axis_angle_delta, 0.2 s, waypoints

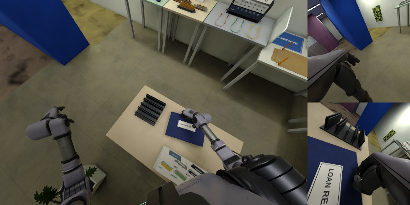R 319 -367 828, 0 0 -100, 93 37 0, 16, tips 14 30 124, 22 62 125, 5 60 126, -12 42 56, -28 40 52. L 576 432 1112, 14 -6 -99, -92 -39 -11, 96, tips 15 12 123, 26 -105 124, 5 -106 125, -16 -106 122, -40 -102 103. Base. Camera 212 -21 1766, 34 -14 -93, -37 -93 0

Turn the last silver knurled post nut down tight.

right position: -0.2 0.0 -0.1; rotation: -0.01 -0.02 -1.00 22.0; gripper: 0.2; thumb: 0.3 2.4 -0.9; index: -0.1 -1.2 -0.4; middle: 0.0 -1.2 -0.5; ring: 0.0 0.0 0.0; little: 0.0 0.0 0.0
left position: 0.0 0.0 0.0; thumb: 0.0 0.0 0.0; index: 0.0 0.0 0.0; middle: 0.0 0.0 0.0
base: 0.0 0.0 0.0
